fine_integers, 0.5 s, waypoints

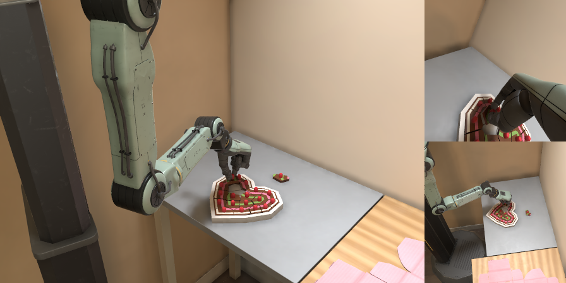R 427 257 874, -1 1 -100, 93 37 0, 1, tips 19 42 148, 22 69 150, 8 54 76, -14 52 67. Camera -115 -803 1719, 35 78 -52, 90 -43 -4
42696,25746,87449,-17548,-25926,-67,63,1919,4159,14790,2159,6866,14990,838,5398,7610,-1376,5178,6743

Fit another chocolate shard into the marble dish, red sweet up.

43249,25307,86968,-18018,-25695,-23,0,2036,5081,14520,2238,6122,14752,835,5395,7592,-1375,5189,6745
